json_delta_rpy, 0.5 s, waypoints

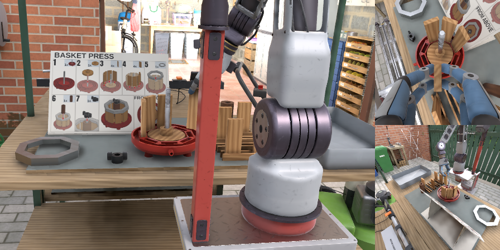R 691 114 209, 17 43 -88, 93 -36 1, 7, tips 18 -11 146, 18 12 146, -18 12 146, -18 -11 145. Base. Camera -410 334 472, 94 -16 -31, -16 -99 5

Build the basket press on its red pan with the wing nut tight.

{"arm": {"position": {"x": -18.0, "y": 115.7, "z": -12.6}, "rotation": {"roll": 3.5, "pitch": -0.5, "yaw": -21.5}, "grip": 0.00, "thumb": {"thumb_x": 0.0, "thumb_y": 29.9, "thumb_z": -18.9}, "index": {"index_x": 0.0, "index_y": -43.0, "index_z": -30.0}, "middle": {"middle_x": 0.0, "middle_y": -42.0, "middle_z": -30.0}, "ring": {"ring_x": 0.0, "ring_y": 40.0, "ring_z": -28.0}}, "base": {"forward": 0.0, "left": 0.2, "turn_left": 0.0}}
